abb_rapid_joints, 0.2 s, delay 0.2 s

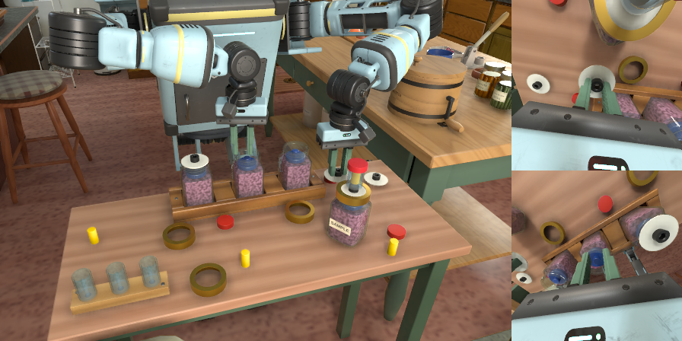R joints 125 15 -102 112 -83 77 -67, 379 -7 170, 1 1 -100, -30 -95 -1, 23. L joints 128 45 -119 115 91 -69 62, 444 216 112, 1 0 -100, -9 -100 0, 20. Torso joints 441. Base. Camera 1166 -198 627, -81 23 -54, 27 96 0
T_ROB_R: MoveAbsJ [124.7,15.2,-101.8,112.4,-82.7,77.5,-67.4], vmax, fine, tool0;
T_ROB_R: g_MoveTo 23.1;
T_ROB_L: MoveAbsJ [127.7,45.0,-118.9,115.2,91.5,-69.0,62.3], vmax, fine, tool0;
T_ROB_L: g_MoveTo 20.5;
Set_torso [441.0];
Set_base [0.0,0.0,0.0];

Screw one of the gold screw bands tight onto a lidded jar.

T_ROB_R: MoveAbsJ [121.9,21.0,-104.9,102.3,-84.7,76.5,-88.3], vmax, fine, tool0;
T_ROB_R: g_MoveTo 72.9;
T_ROB_L: MoveAbsJ [134.5,40.8,-112.9,118.9,100.3,-74.7,75.3], vmax, fine, tool0;
T_ROB_L: g_MoveTo 9.0;
Set_torso [439.4];
